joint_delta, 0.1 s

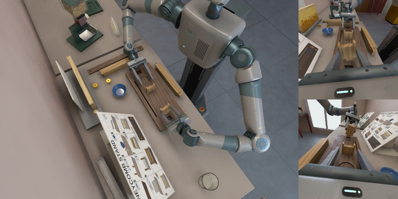R joints -11 64 -27 131 -59 26 -81, 361 -149 90, 25 93 -26, 96 -26 -1, 73. L joints 40 51 -53 115 -66 64 -54, 434 97 117, -26 -83 -50, -96 20 17, 60. Torso joints 765. Base. Camera 819 313 1178, -31 -29 -91, -70 71 1

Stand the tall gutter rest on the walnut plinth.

L454496522510502468396490
